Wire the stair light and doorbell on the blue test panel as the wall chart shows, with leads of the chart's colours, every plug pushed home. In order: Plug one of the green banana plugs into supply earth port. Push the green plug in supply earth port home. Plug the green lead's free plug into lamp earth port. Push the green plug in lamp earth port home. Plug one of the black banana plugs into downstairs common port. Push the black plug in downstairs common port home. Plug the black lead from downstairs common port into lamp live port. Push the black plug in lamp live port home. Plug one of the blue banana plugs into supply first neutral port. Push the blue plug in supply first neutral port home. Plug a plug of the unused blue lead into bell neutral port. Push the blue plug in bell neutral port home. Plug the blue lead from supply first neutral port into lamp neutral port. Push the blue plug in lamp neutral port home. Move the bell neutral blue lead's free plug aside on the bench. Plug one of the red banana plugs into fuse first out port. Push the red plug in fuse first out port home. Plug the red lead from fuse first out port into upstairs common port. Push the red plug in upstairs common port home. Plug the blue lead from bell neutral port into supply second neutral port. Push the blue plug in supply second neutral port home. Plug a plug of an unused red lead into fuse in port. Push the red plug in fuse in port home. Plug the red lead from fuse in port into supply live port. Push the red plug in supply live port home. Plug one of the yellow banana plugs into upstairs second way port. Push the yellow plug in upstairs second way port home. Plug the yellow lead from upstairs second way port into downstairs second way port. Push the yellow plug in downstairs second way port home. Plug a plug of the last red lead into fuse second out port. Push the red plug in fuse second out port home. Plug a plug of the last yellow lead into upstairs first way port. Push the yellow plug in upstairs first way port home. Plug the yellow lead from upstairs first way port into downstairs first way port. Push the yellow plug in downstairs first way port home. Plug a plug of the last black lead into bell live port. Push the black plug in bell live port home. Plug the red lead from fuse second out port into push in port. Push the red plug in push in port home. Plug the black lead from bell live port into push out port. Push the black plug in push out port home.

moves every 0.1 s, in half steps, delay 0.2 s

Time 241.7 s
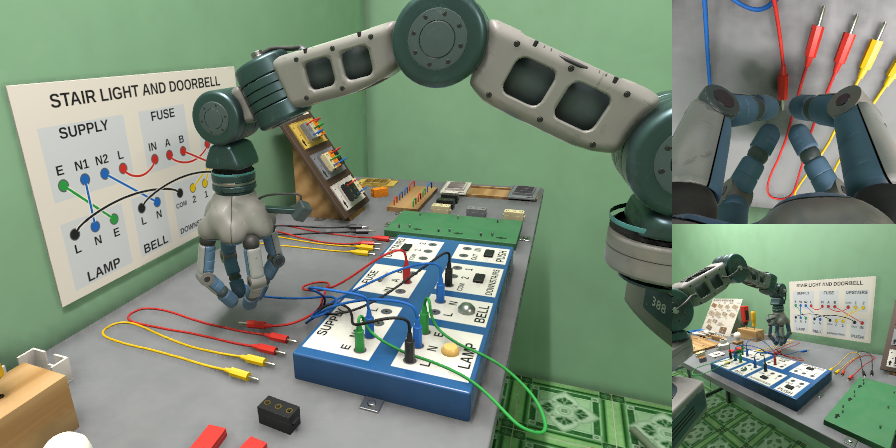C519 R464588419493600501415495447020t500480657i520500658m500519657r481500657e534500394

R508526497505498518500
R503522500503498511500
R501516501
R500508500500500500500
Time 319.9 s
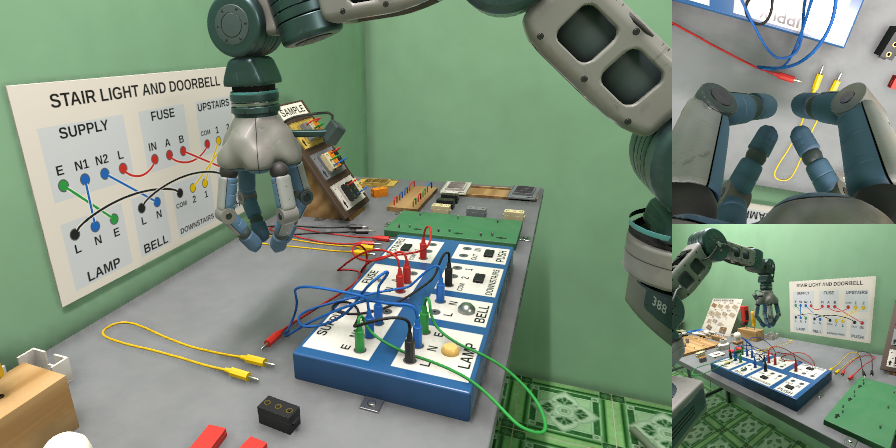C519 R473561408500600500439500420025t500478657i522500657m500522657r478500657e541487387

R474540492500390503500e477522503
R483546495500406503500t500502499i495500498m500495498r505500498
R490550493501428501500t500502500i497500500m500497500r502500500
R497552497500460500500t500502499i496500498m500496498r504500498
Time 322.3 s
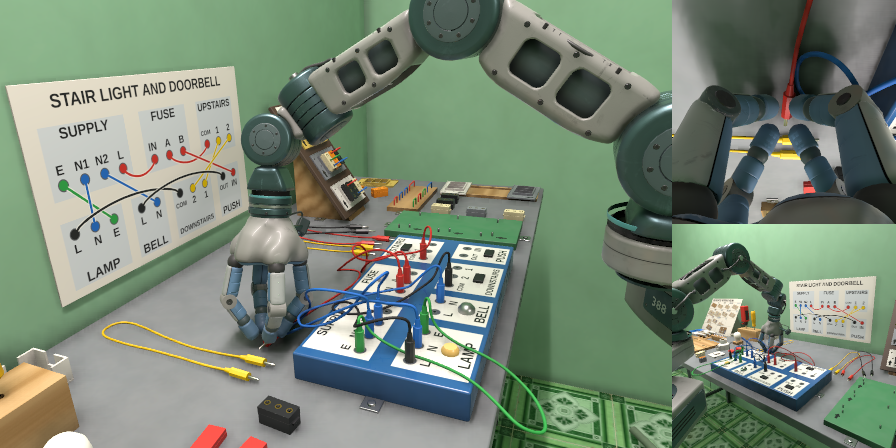C519 R472595408490597478536483408020t500480658i520500657m500520657r481500658e536496402

R506500497
hold
hold
Rt500506500i496500500m500495500r506500500
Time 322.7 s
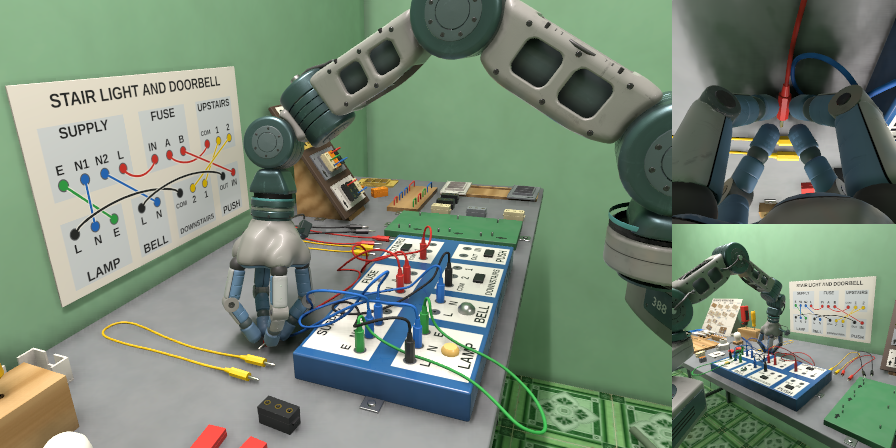C519 R473595407490597478536483408020t500480658i520500657m500520657r481500658e537495401

hold
Rt500506500i496500500
Rt500506499i495500500m500495500r506500499
Rt500506500m500495500r506500500
Rt500506500i495500500m500495500
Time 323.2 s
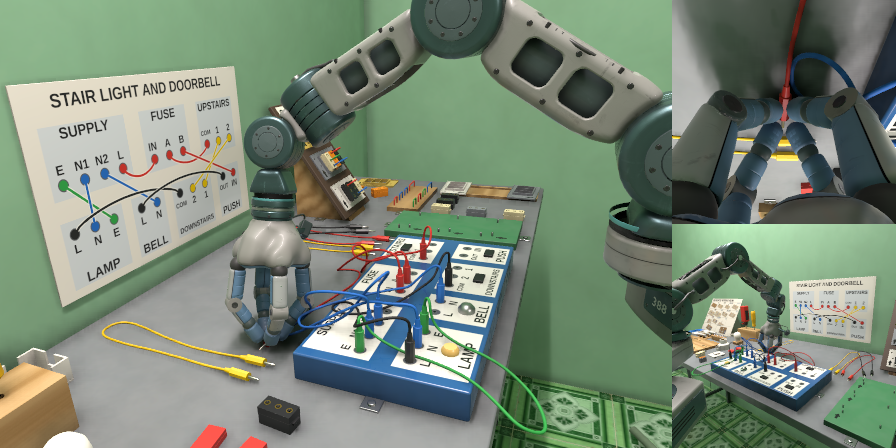C519 R473595408490597478536483408009t500487658i516500657m500515657r487500658e537495401

Rt500502500i494500500m500495500r506500500
R500502500t500501499i498500499m500494500r507500499
Rm500493499r508500498
Rm500492499r509500498
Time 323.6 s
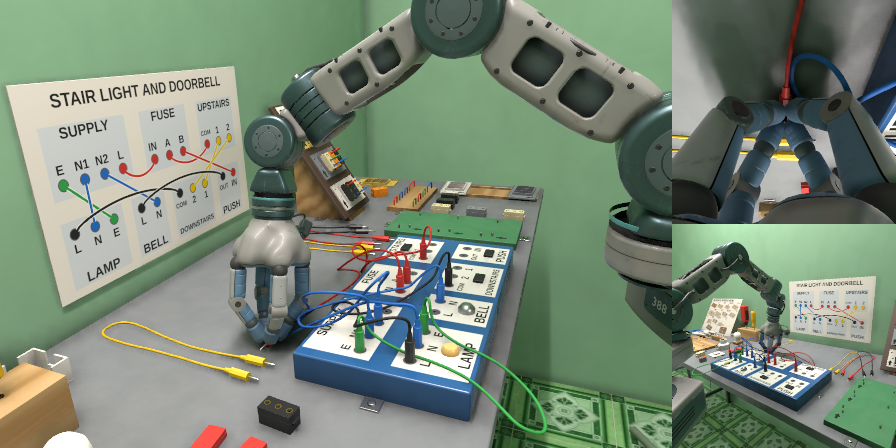C519 R473595408490597479536483408004t500488659i514500659m500512658r489500659e537495401

Rm500491499
Rt500506497i493500497m500493496r509500495
Rt500509496i489500495m500489493r514500492
Ri489500495
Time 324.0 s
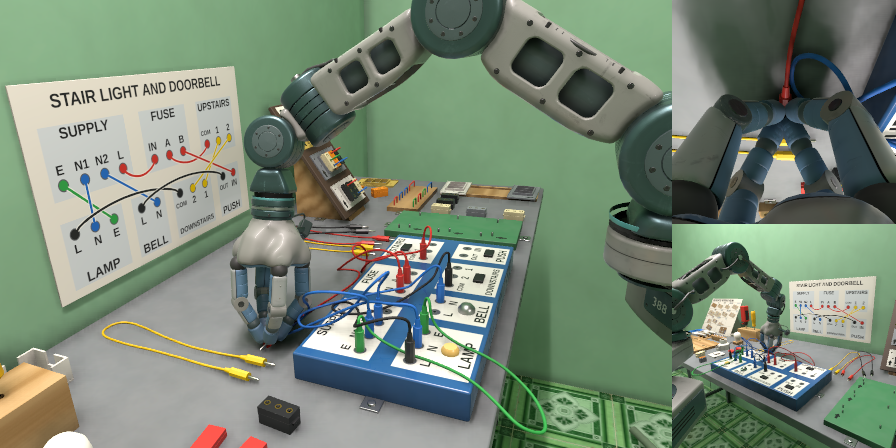C519 R473595408490597478536483408001t500488659i515500658m500508660r490500661e537495401

Rt500510496i488500495m500487493r516500492
Rt500510495i487500494m500486492r517500491
Rt500511494i485500493m500485491r518500490
R500502500t500512494i484500492m500483491r519500489
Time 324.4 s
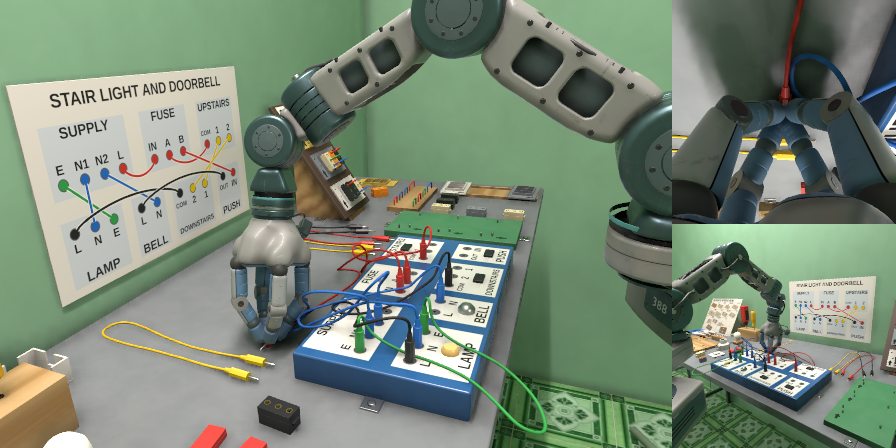C519 R473595408490597479536483408001t500489659i514500658m500509659r490500660e537495401

R499492501t500513493i483500491m500482490r521500488
R496478502i482500490m500481489r522500487
R492458503t500514492i480500489m500480488r523500486
R489442506499502501500t500515492i479500488m500479487r524500486
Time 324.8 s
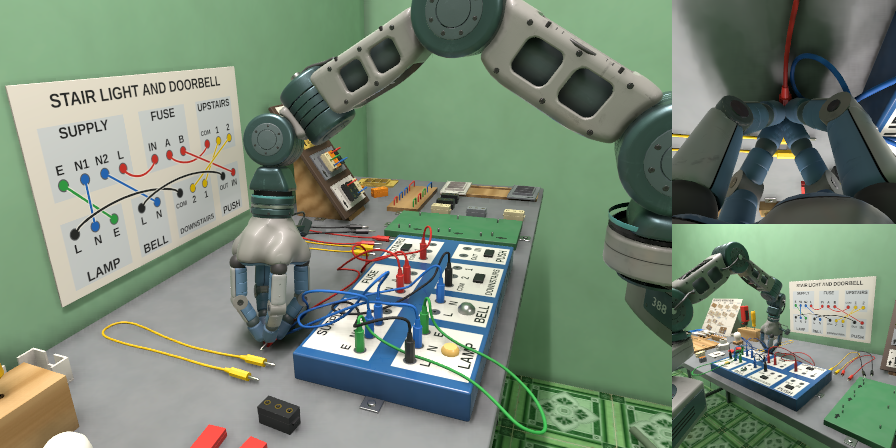C519 R473593408490597478536483408001t500489659i514500659m500508659r490500660e537494401

R489432506500516500500t500515491i478500487m500478486r525500484
R493430507500534500500t500516491i477500487m500477486r526500484
R497430503500554500500i476500486m500476485r527500483
R501432501500568497500t500517490i474500485m500475484r528500482
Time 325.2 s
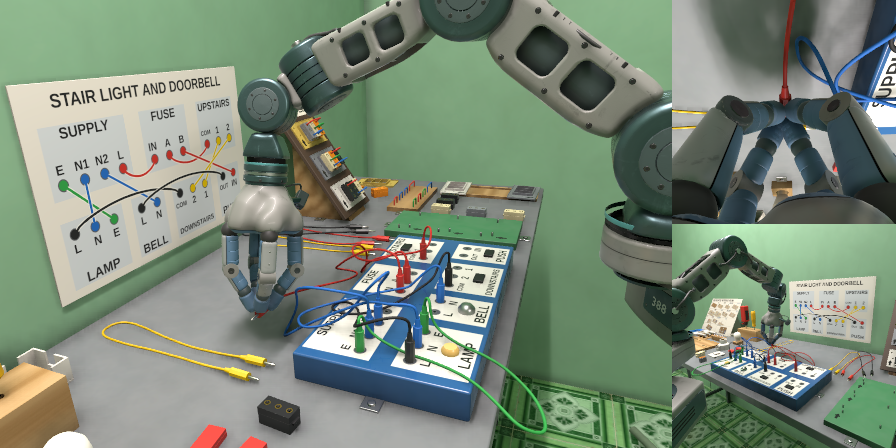C519 R471578409486597481520483403000t500489658i514500659m500508659r490500660e541489400

R504430501501576496500t500518490i473500484m500474483r529500481e536468460
R510432504503578494500t500519489i472500483m500473482r530500480
R517434508504578493500t500520488i471500482m500472481r531500479
R524438515504576490500i470500481m500471480r532500478
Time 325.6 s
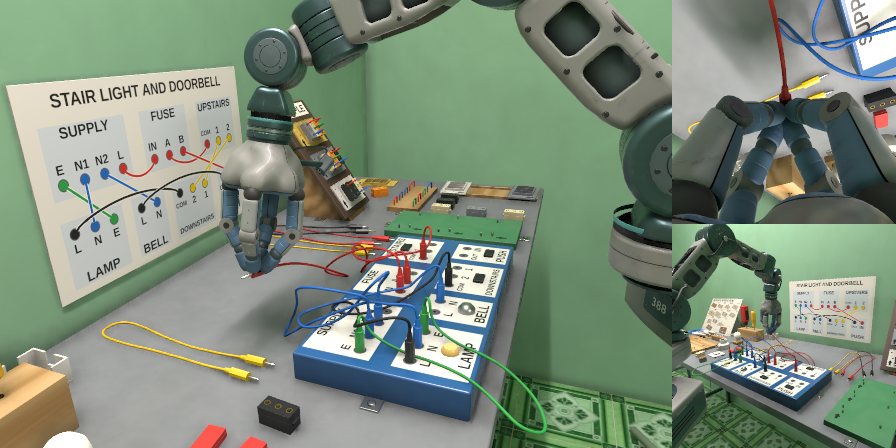C519 R472563410481598491465485407000t500489659i514500659m500508659r490500660e548481393

R534448513503576489500t500521487i469500480m500470479r533500477
R544460509501578484500t500522486i468500478m500469477r534500475
R554474504498578482500
R557486502495578479500
